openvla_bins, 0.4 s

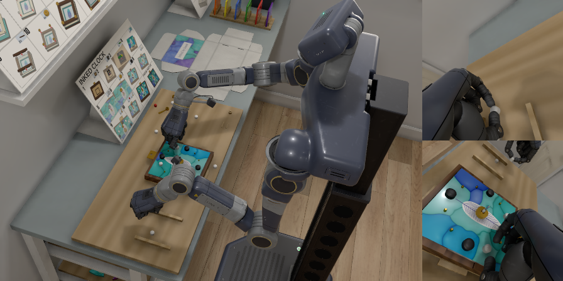R -122 12 1683, -7 67 74, -39 67 -64, 13, tips 17 27 106, 17 66 107, 6 44 70, -10 41 61, -22 40 56. L -206 228 1468, -6 68 73, 100 9 0, 2, tips 18 -34 106, 18 -57 109, 7 -44 65, -10 -43 58, -22 -41 52. Base. Camera 1330, 6 -67 -74

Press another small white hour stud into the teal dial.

149 78 166 128 128 128 32 128 128 128 128 128 128 128 127 129 128 128 131 127 127 129 147 74 179 131 97 93 0 127 130 129 128 127 128 128 128 127 127 128 128 128 128 128 128 128 128
